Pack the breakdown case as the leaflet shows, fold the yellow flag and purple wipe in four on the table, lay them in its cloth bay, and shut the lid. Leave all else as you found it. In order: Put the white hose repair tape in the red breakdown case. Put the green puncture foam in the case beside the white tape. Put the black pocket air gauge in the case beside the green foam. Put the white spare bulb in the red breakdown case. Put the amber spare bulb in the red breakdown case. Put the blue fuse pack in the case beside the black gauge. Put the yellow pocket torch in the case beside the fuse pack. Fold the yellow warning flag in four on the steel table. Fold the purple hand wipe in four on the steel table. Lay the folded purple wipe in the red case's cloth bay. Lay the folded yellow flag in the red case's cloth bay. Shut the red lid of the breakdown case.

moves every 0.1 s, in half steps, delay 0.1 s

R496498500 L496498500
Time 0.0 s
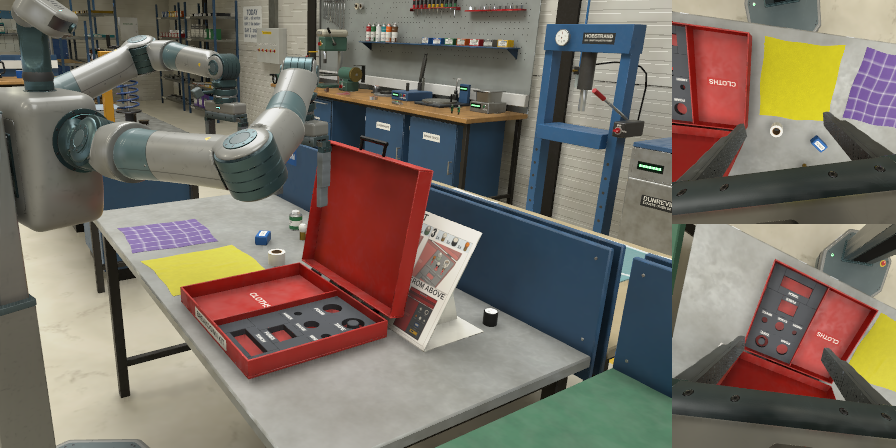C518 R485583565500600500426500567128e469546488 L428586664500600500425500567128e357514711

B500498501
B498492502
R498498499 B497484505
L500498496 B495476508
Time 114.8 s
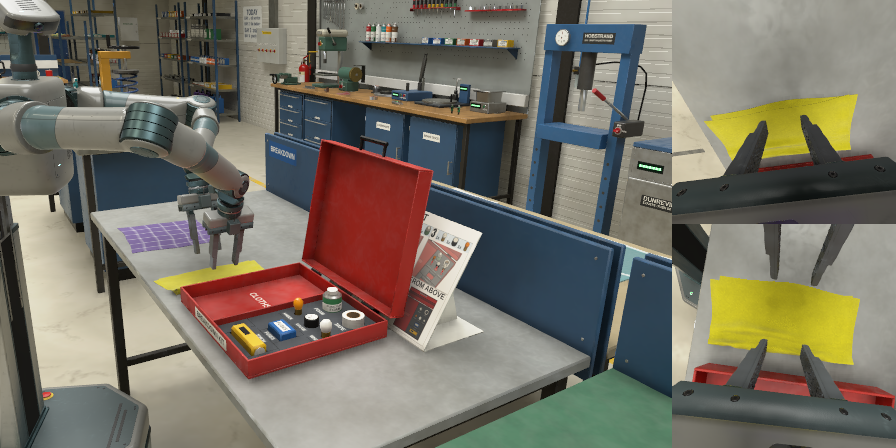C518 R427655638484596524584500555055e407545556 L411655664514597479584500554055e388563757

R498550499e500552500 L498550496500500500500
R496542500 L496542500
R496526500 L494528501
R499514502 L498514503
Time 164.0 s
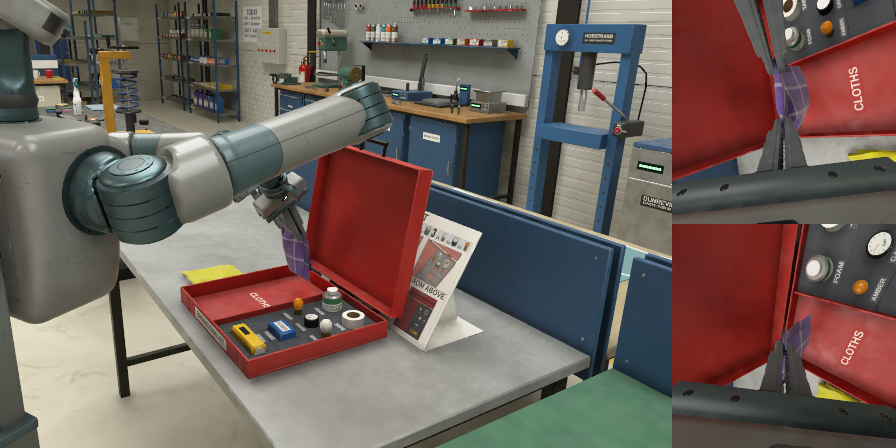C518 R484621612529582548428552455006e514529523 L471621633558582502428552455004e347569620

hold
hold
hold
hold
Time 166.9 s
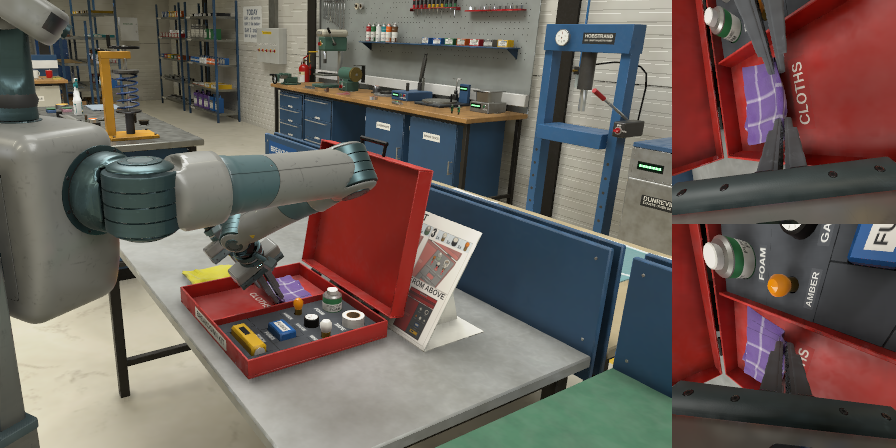C518 R469661602530583548428552454006e510559533 L456661623558582502428552455004e333591615

hold
hold
R498498499
R492484495 L493486496
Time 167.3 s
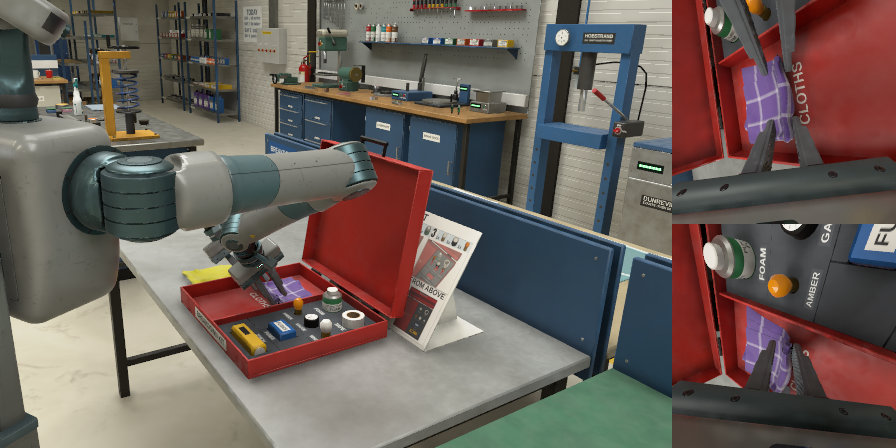C518 R469661602529583548428552454028e510559532 L456660623558582502428552455028e333591615

R480462487 L481462488
R473434483 L475434484
R475414484 L475410484
R480394490 L479394489
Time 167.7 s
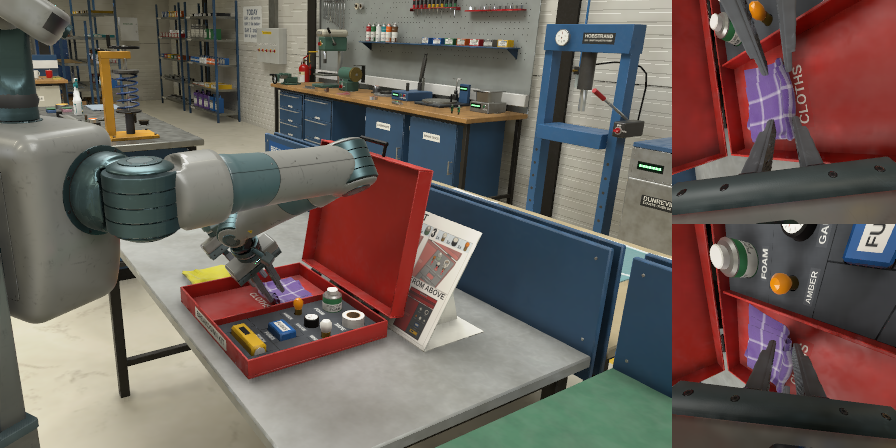C518 R467656601529583548428552454028e510556533 L454656622558581502428552455028e331589616

R487382494 L484380495e486432519
R468390513496500507507 L465390514496500507506
R430420536489500517500 L426420539488500519500
R389454560482500529506 L387456564482500529510
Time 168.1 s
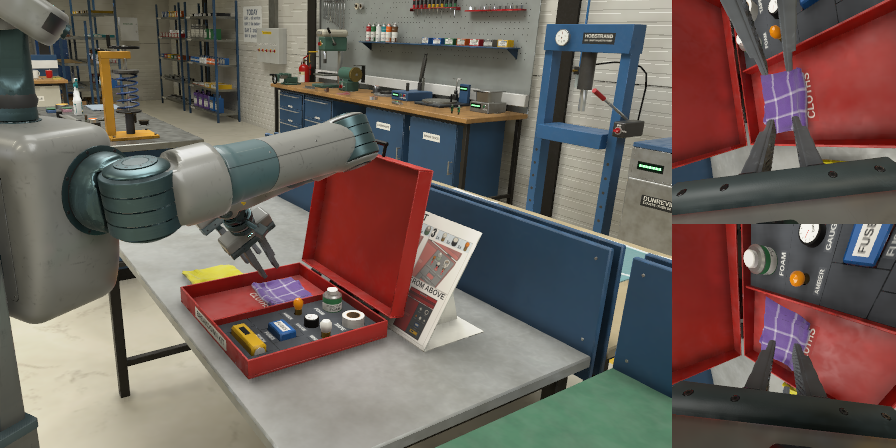C518 R464638601529583548428552454035e510543532 L451638621557582502428552455030e327578619

R361482576477500533500 L361482578476500535500
R351494584477498537506 L353496585475500536507
R348500584477498537500 L351500584475500536500
R350506581477498540507 L352504582477500537507
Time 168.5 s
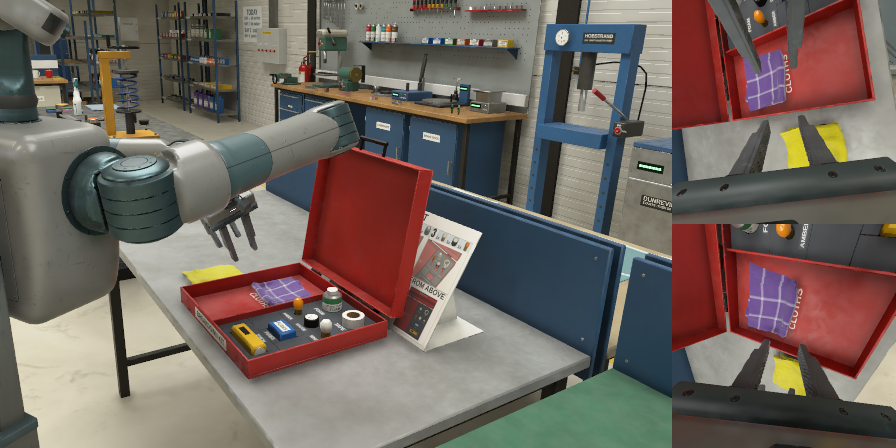C518 R444633612514592537420533449047e499540541 L430633633542590492420533449047e318570620

R352516578476500542500 L351514579476500539500
R370534568479500537500 L369532569478500536500
R402554552486500527500 L398554554483500527500
R437572534 L434572534491500518500
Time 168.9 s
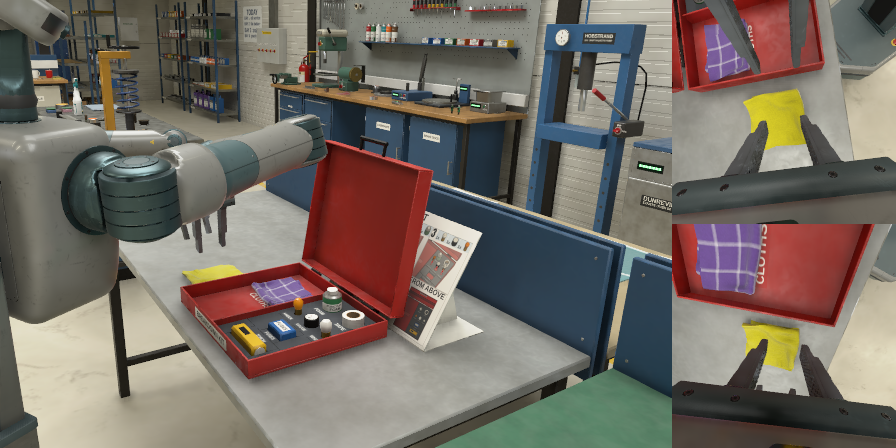C518 R419635626493597524416507446054e484549552 L406635647523595479416509446054e315567620

R466582517 L462584519
R485572505501500503500 L483572508
R497544501
L498518499
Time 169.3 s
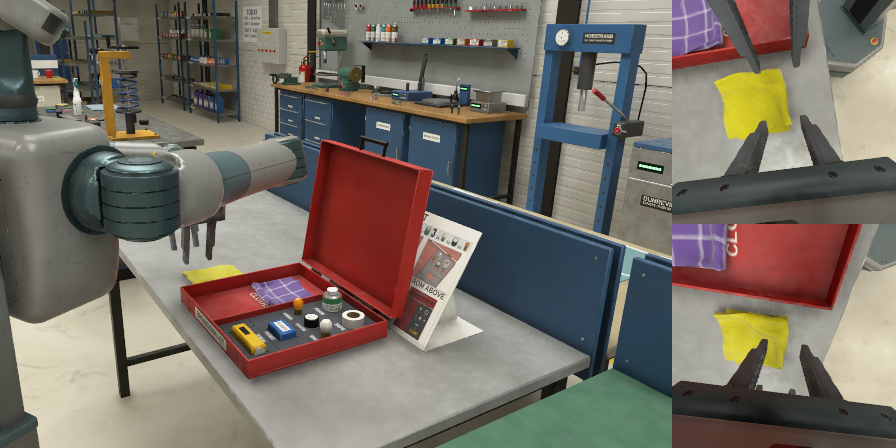C518 R411648630487597520416500446054e476560556 L397648652516595474416500446054e317572620

hold
R500500496
hold
hold
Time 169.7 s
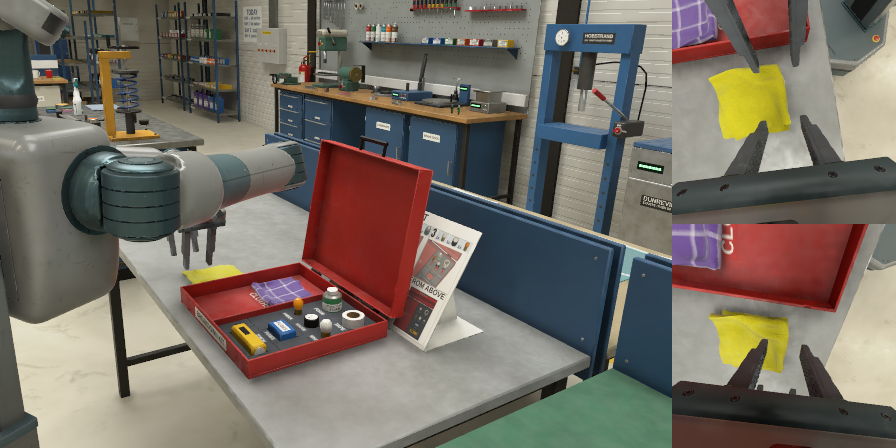C518 R411650631486597520416500446054e475562556 L397650652516596475416500446054e317573619

hold
hold
R503498495 L502496497
hold
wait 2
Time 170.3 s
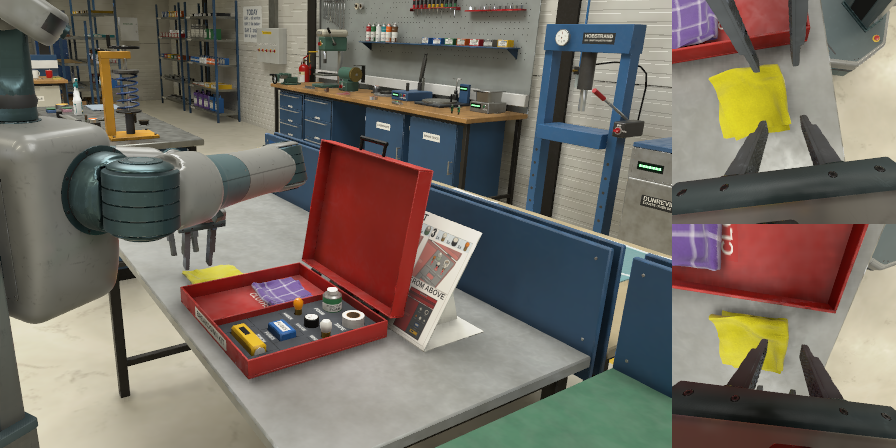C518 R411650630486597521416500446054e476562555 L397650652516596475416500446054e317573619

hold
R501530498 L505530496e517512499
R503560499 L508560495
R503572499 L508574495
R503562502503500499500 L505564496
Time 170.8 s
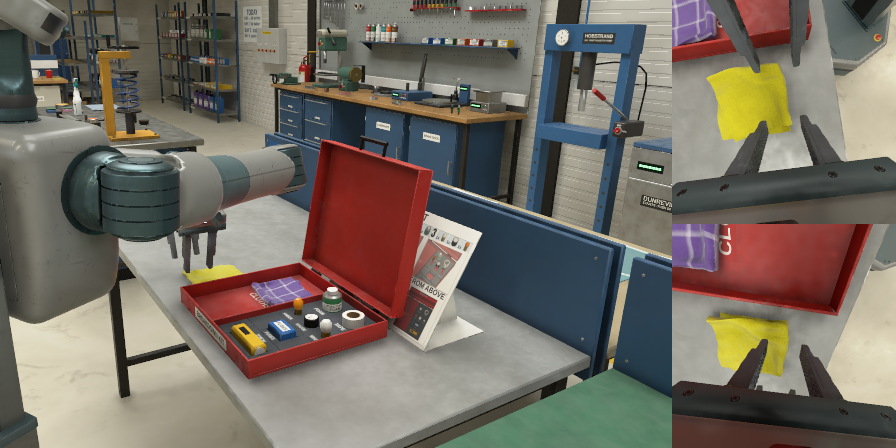C518 R411655630487597520416500446054e475565556 L398654652516596475416500446054e319574619

R501550498 L502552497
R502544497 L500542496
R500530496 L500530496
hold
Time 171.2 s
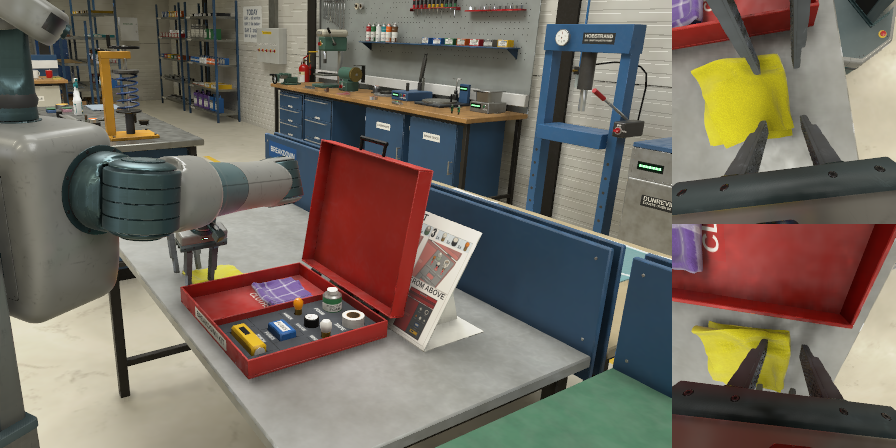C518 R411665631487597521416500446054e473571555 L398664652516596475416500446054e321579618

hold
hold
R501504498
R502506497499500502495 L499504497500500500495
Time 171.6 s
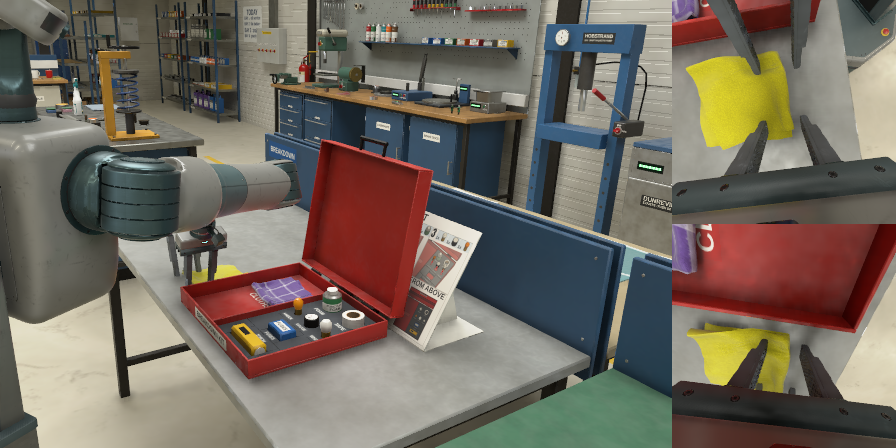C518 R411666631487597522416501446054e473572555 L398666652516596476416500446054e321580618

hold
L499504497499500502495
R500506496499502502495
L498504496499500502495
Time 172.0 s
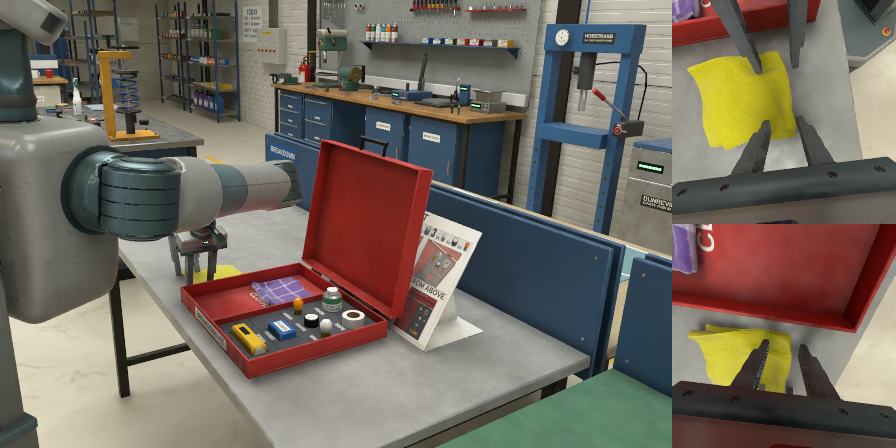C518 R412666631487597522416501446044e473572555 L398666652517596476416501446044e321581618

R500506496499500502495
L498504496499500502495
R500506496497500501495
L498504496499500502495
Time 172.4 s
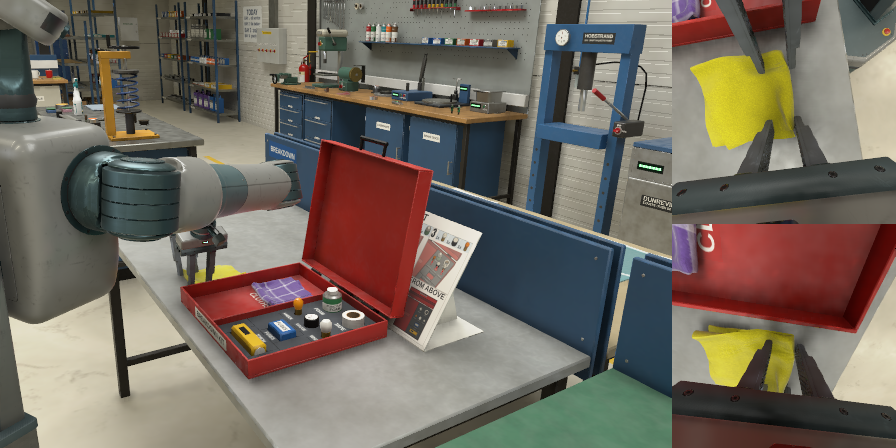C518 R412666631487597522416501446034e473572555 L398666652517595476416501446034e321581618

R500506496499500502495
R500506496499500502500 L498504496499500502495
R499506494499500502495
L499504494499500502495
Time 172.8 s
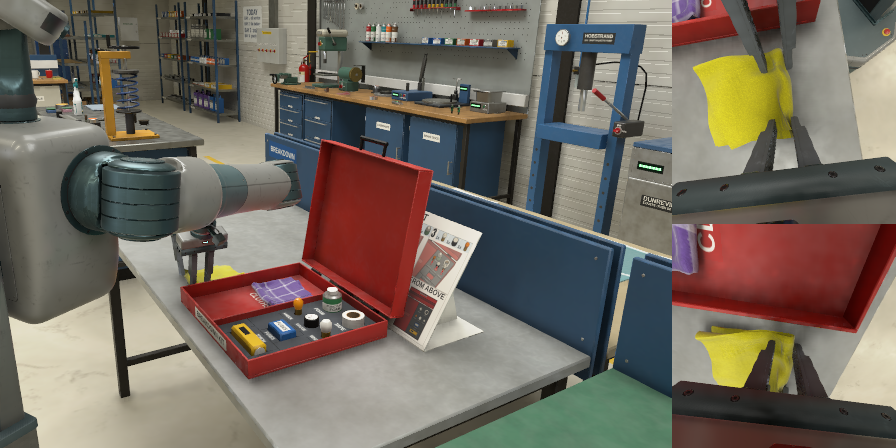C518 R412666631487597522416501446025e473572555 L398666652517595475416501446025e321581618

R499506494499500502495
L498504496499500502495
R500506496500500500495
L499504497499500502495
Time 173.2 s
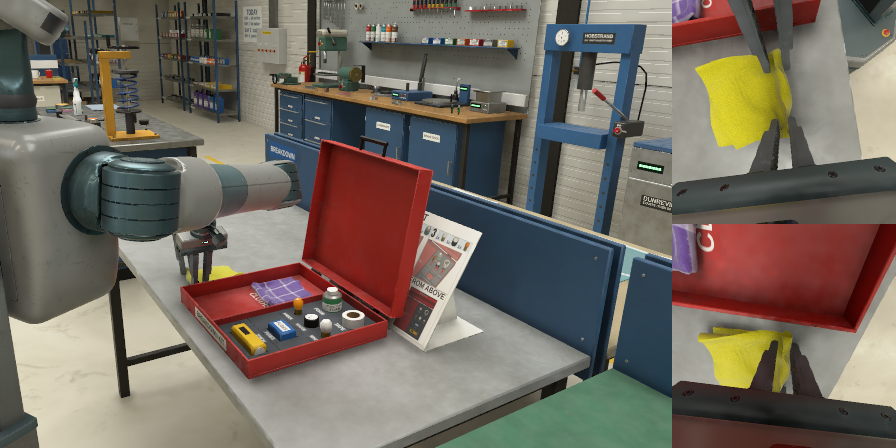C518 R411666631487597522416501446017e473572555 L398666652517595475416501446016e321581618

R500506496498500499495
L498504496501500503497
R500506496497500501496
L498504496501500503497
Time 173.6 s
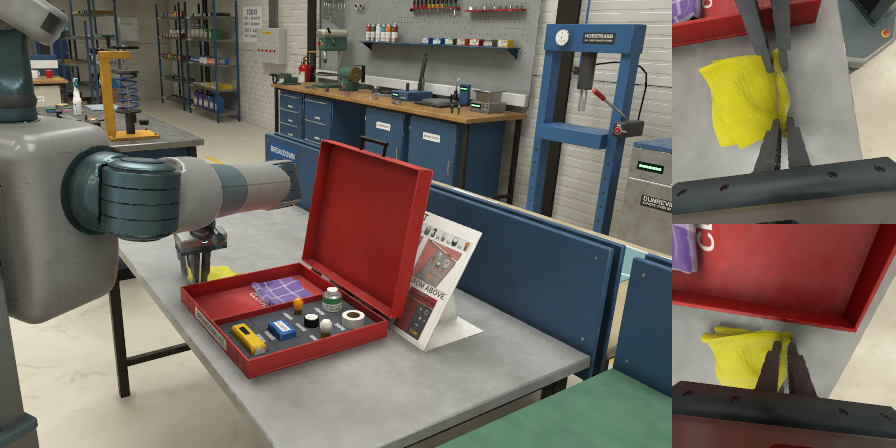C518 R411666631487597522416501446009e473572555 L398666652517595475416501446010e321581618

R500506496499500502497
hold
hold
hold
R503502495500500500497 L498500496
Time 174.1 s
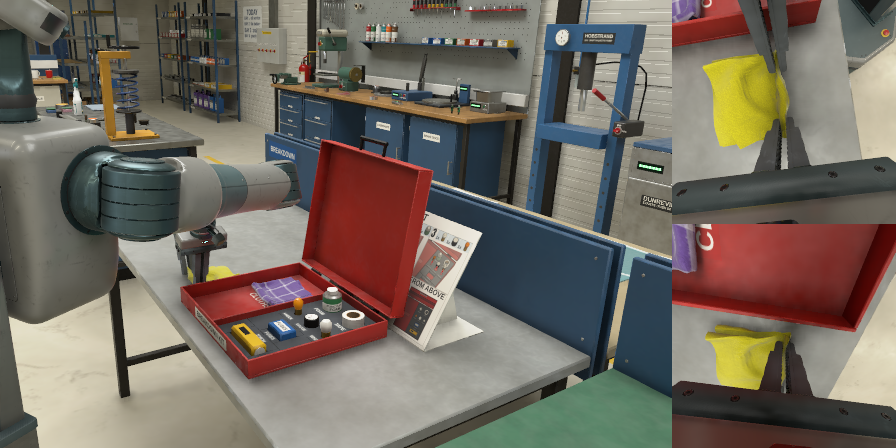C518 R411666631487597522416500446006e473572555 L398666652516595475416500446009e321581618

R503496495 L498496496
R503490495 L497488498
R502482497 L498480499
R502468497 L498466499
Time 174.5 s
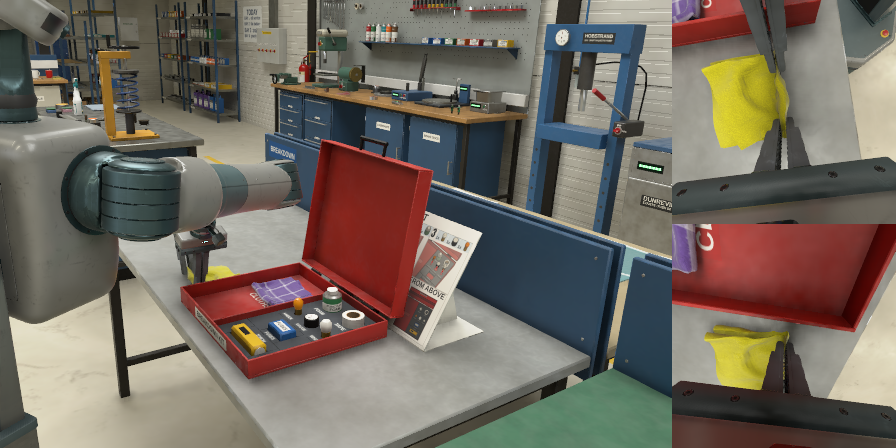C518 R411666631486597522416500446003e473572555 L398666652516595475416500446009e321580618

R502458497498502499504 L499456497
R502464497 L499462497
R500478496
R500492496500500500500
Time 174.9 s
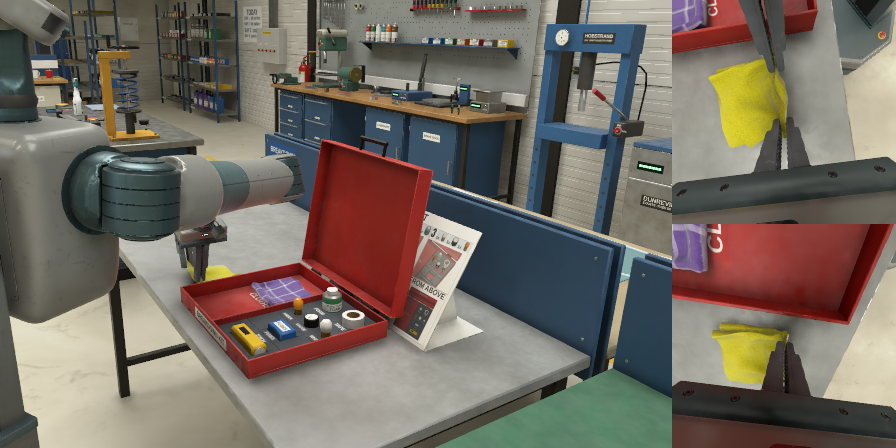C518 R412660631487597521416501446003e474568555 L398660652516596475416500446009e320577619

hold
hold
hold
hold
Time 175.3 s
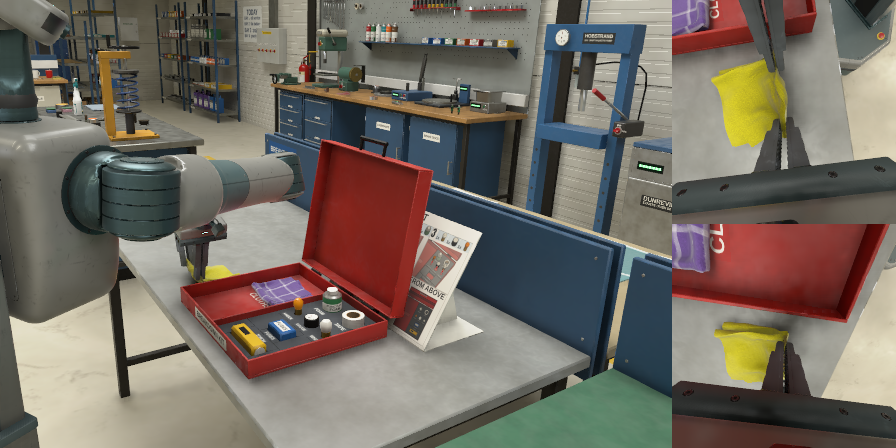C518 R411659631487597522416500446003e474568555 L398659652516595475416500446009e320577619

hold
R510458492504500493500 L510456492505500492500
R518416486508500486500e517426499 L518416486510500485500
R526382481513500480500 L526380481513500480500
R529372476512500477500 L526372476514500478500
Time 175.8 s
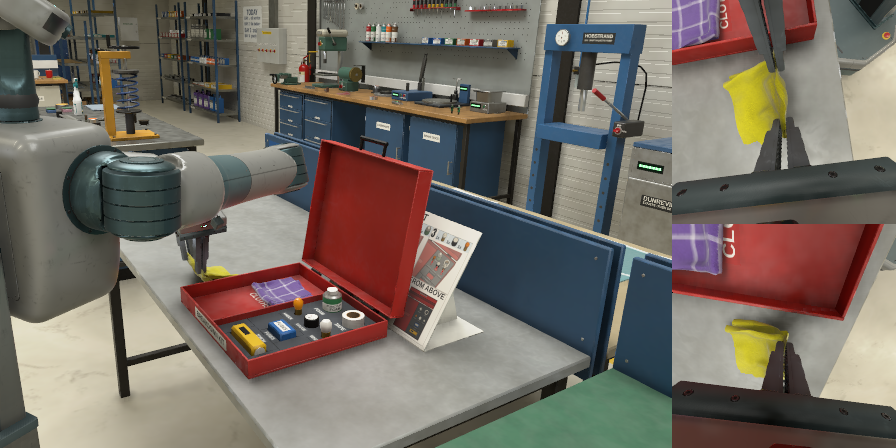C518 R413652630491596525416506446003e476563555 L400652651521595478416506446009e316575619

R532372475512500477500 L529370476514500478500
R538376474512500477500 L535374475514500478500
R553392465514500478500 L553388465515500476500e472460499
R570410452515500476500 L570406452515500476500
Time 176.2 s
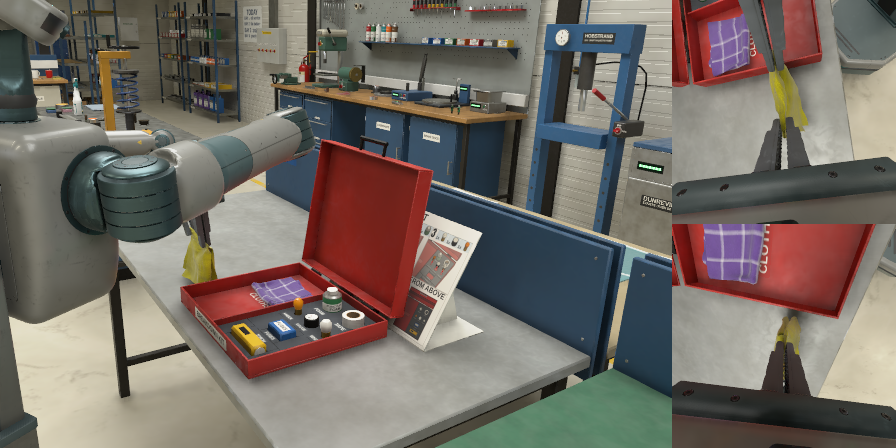C518 R418631626503595532418521447003e479545554 L405631647532594486418520447009e307567619

R589440440514500478500 L590436438514500478500
R602466431511500479500 L603462430513502480500
R609486427509500482500 L609482427512502481500
R612496426509500482500 L612494426512502481500
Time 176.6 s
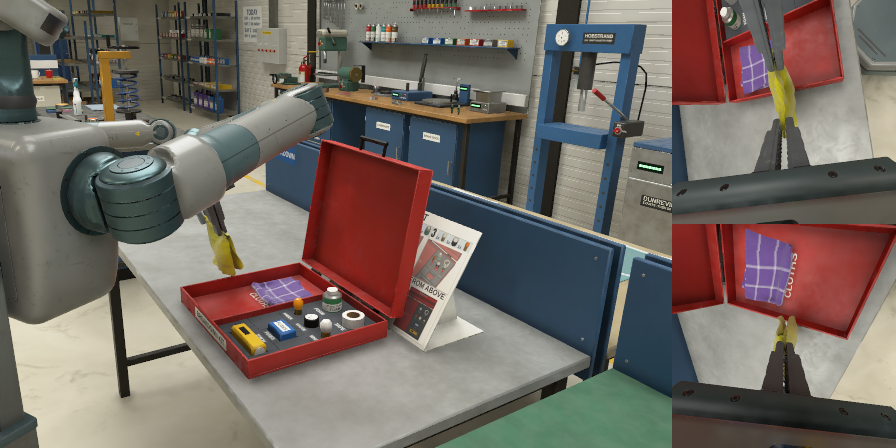C518 R433621617515590540421535449003e488532547 L419621638543590493421534449008e307564619

R610498425509502482500 L612496426510500480500
R610498425509502482500 L611496423510500480500
R610498425509502482500 L611496423512500481500
R604498428509500482500 L605498426511500483500e576518503
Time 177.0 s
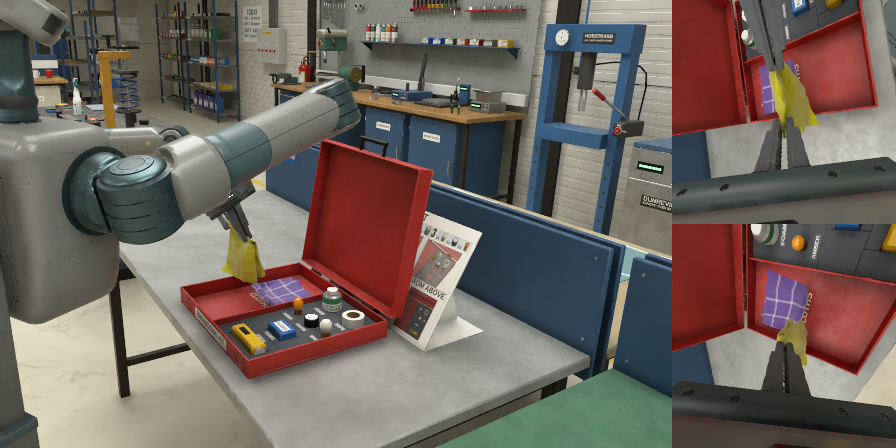C518 R451621606523586545425546452003e501529537 L437621627552585498425545452008e316567620

R575498448 L578498447508500486500
R540500471 L543498468
hold
L500498496
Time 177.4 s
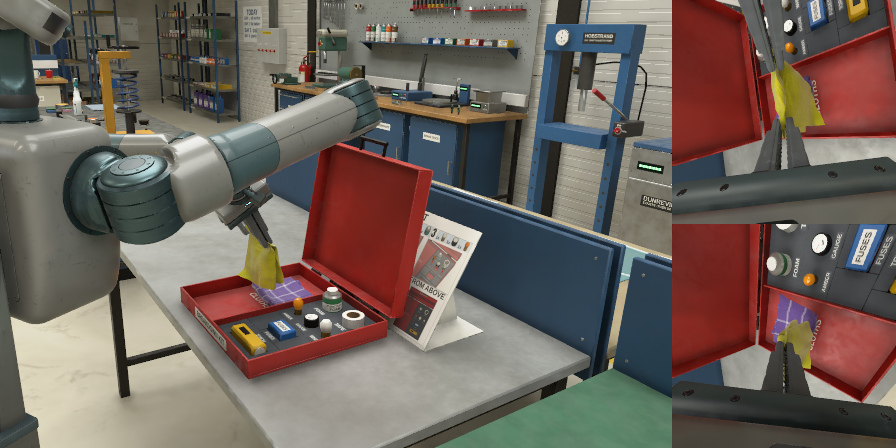C518 R463621598528583548428552454003e510528528 L450621619558582502428552454008e325569621

hold
hold
hold
hold
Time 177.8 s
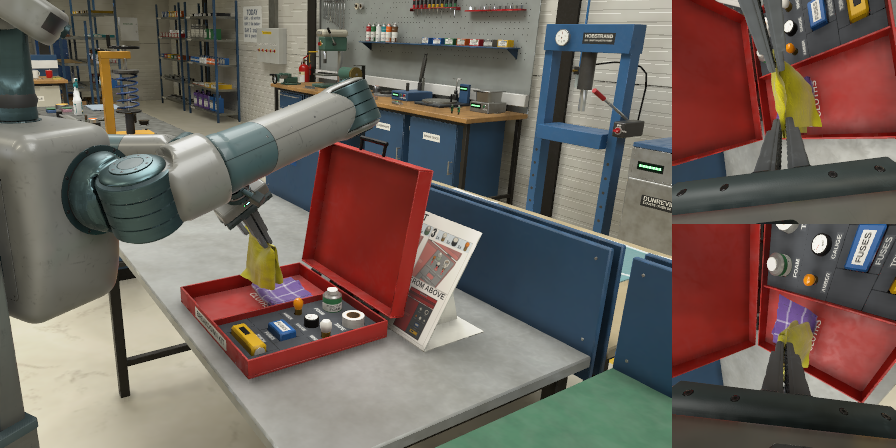C518 R463621598529583548428552454003e510528528 L449621619558581502428552454008e325569621

hold
R499498497
hold
hold
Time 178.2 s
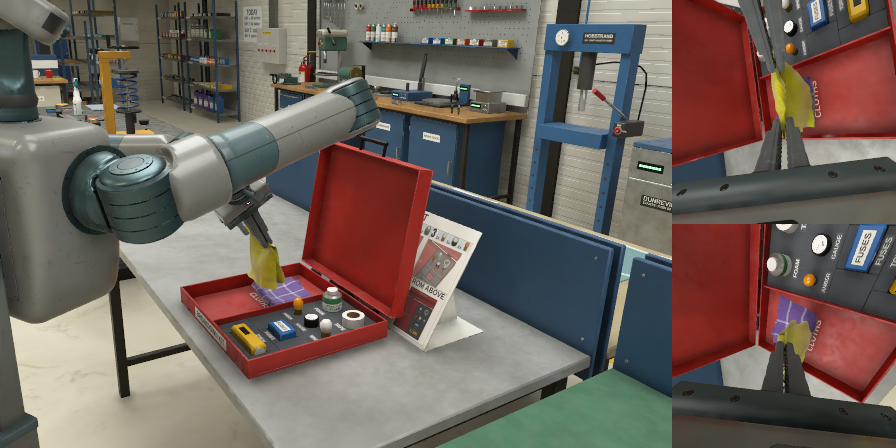C518 R463621598529583548428552454003e510528528 L450621619558581502428552454008e325569621

hold
hold
hold
hold
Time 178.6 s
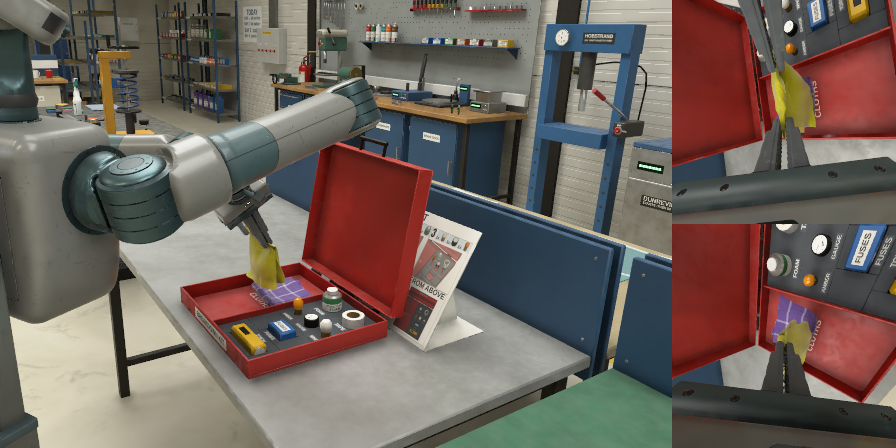C518 R463621598529583548428552454003e510528528 L450621619558581502428552454008e325569621

hold
L499498497
hold
hold
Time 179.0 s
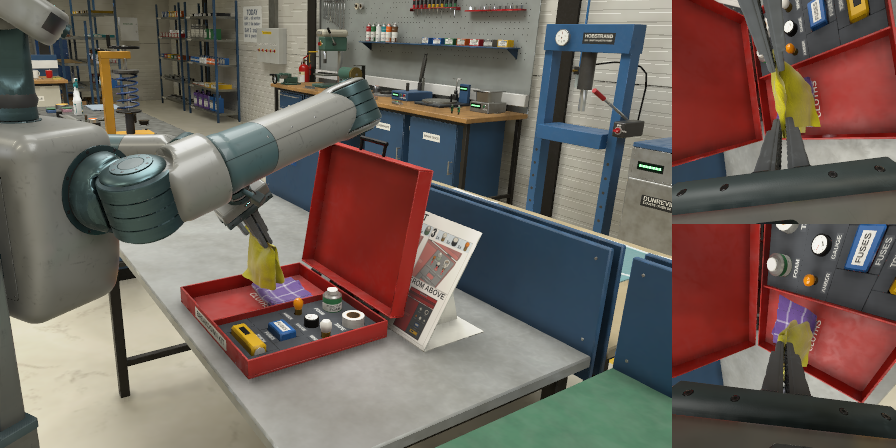C518 R463621598529583548428552454003e510528528 L450621619558581502428552454008e325569621

hold
hold
hold
hold
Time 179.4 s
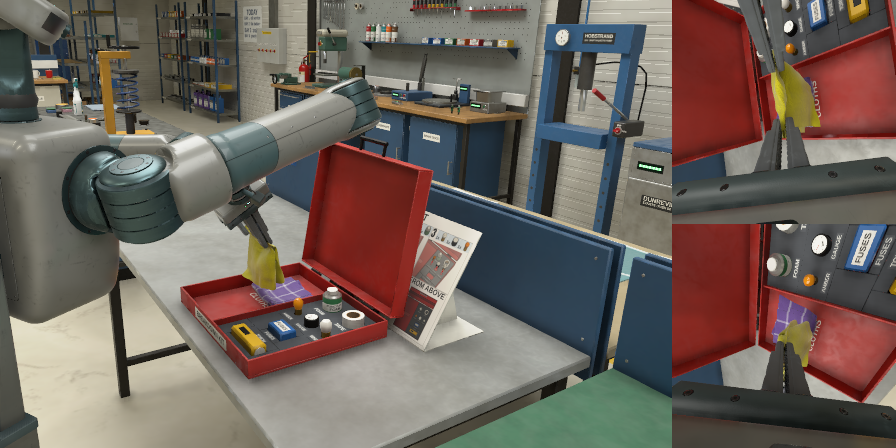C518 R463621598529583548428552454003e510528528 L450621619558581502428552454008e325569621

hold
hold
hold
hold
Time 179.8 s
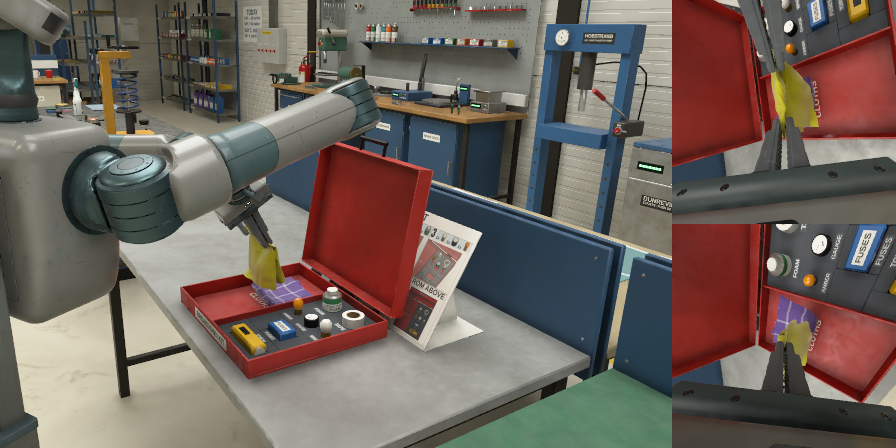C518 R463621598529583548428552454003e510528528 L450621619558581502428552454008e325569621

hold
hold
hold
hold
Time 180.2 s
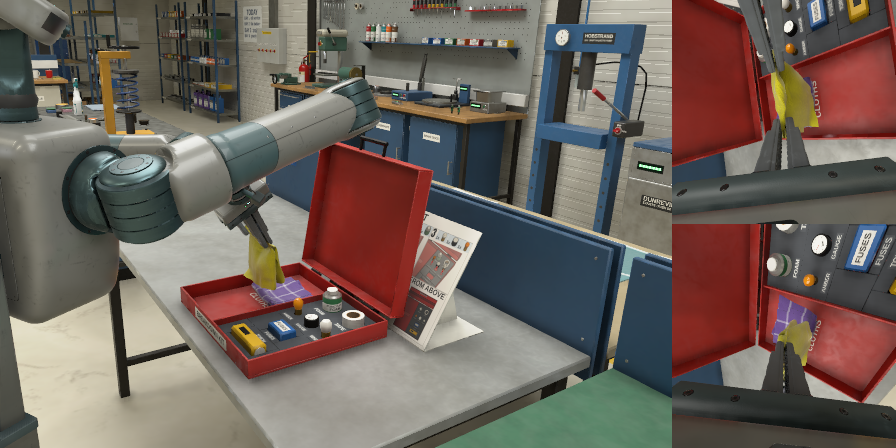C518 R463621598529583548428552454003e510528528 L450621619558581502428552454008e325569621

R522504509 L521504511
R543514522501502498500 L543514522
R547528522 L547528522
R534542514 L532542513
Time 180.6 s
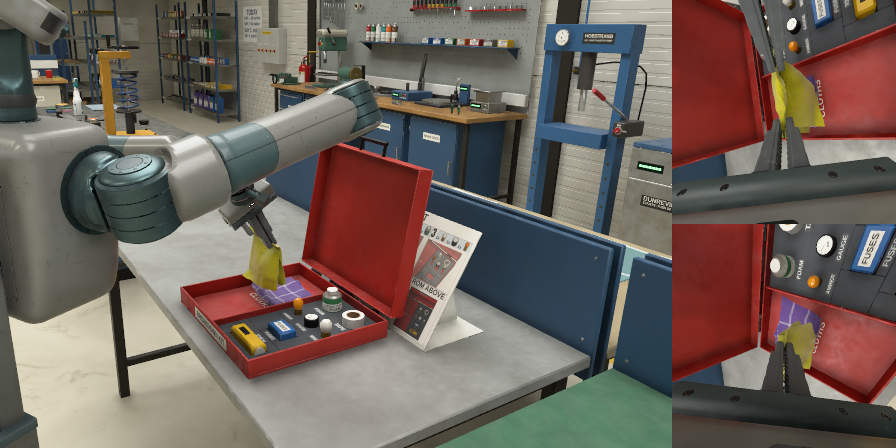C518 R467623600529583548428552454003e511529527 L453622621558581502428552454008e328570621

R496552491 L495554490
R459560472 L459558472
R430560457 L432558458
R420558450 L420558450
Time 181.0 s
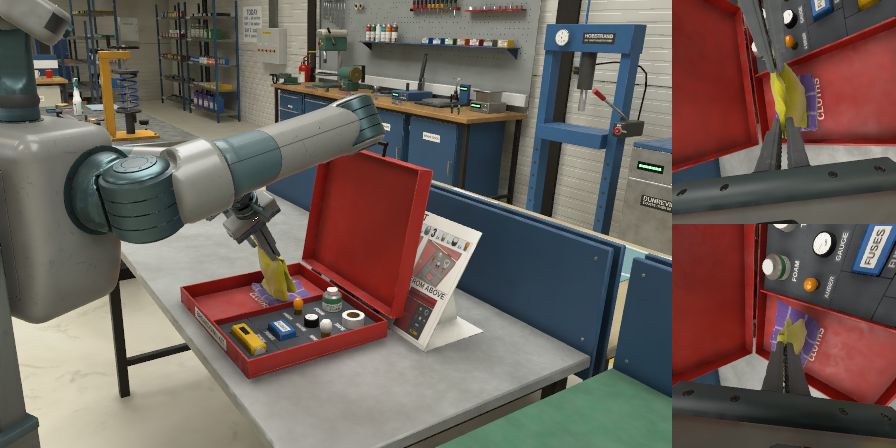C518 R466632599530583548428552454003e512535529 L453632620558582502428552454008e330574620

R417556448e456548552 L418558446500502500500
R421558449 L420556447
R428560453 L428558453
R435562457 L435560457
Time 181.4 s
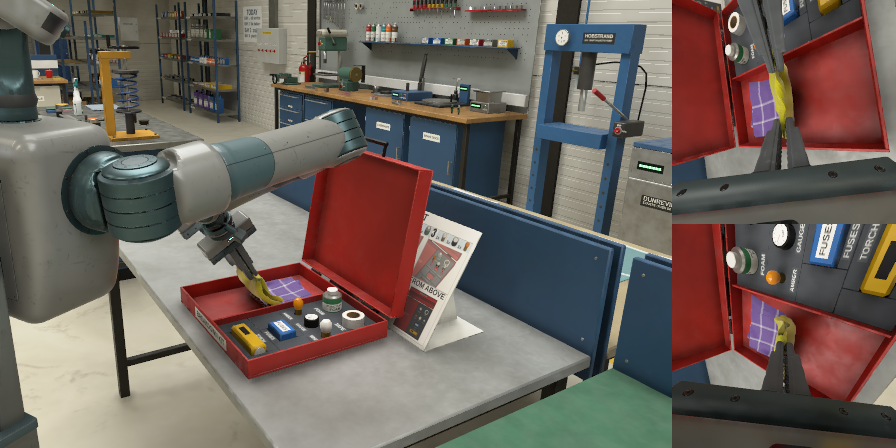C518 R453642591530582548428553454003e505543537 L439641611558581502428552454008e317580618

R445566463 L446566462500500500500e454532483
R452568468 L453568466
R455572470 L456572468
R460568473 L460566473
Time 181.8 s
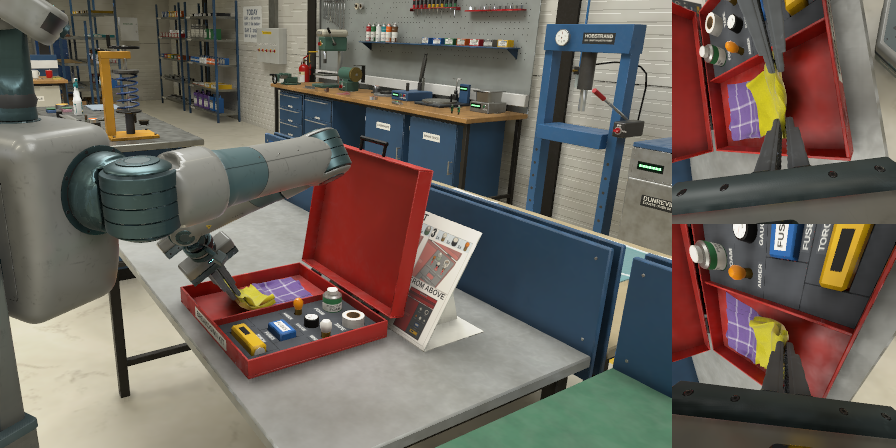C518 R444653585530582548428553454003e497554544 L430652606558581502428552454008e308586615

R471548479502500501500 L471548479
L484524488
hold
hold
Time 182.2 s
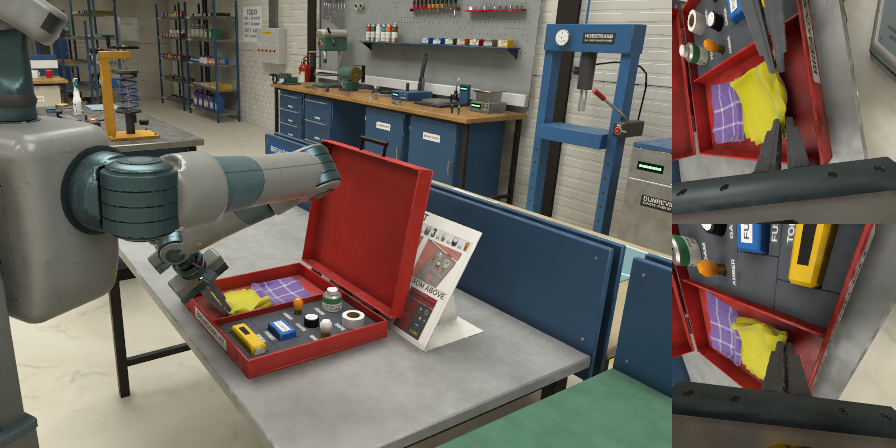C518 R439661582530582548428553455003e492563546 L425660603558581502428552454008e303591612

hold
hold
R501498498500500500525 L501498498500500500520
hold
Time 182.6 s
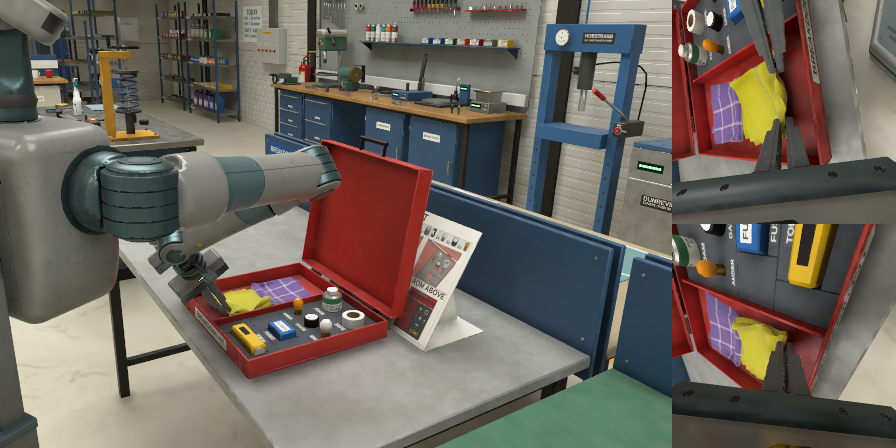C518 R439661582529582548428552455006e492564546 L425660603558581501428552454008e303591612

hold
hold
R497490493 L496490495
R487474490 L487474490
R479456485 L479456485
